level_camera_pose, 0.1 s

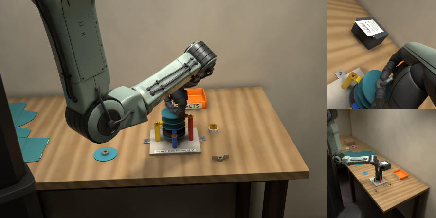R 8 573 1058, -3 100 5, -39 -6 92, 7, tips 22 37 128, 25 72 131, 8 53 83, -14 49 74. Base. Camera 1528, -2 47 88, 100 5 0
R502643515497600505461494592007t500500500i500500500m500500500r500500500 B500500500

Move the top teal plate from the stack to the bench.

R502643514497600505461494592000t502514494i502485492m500500496r500501497
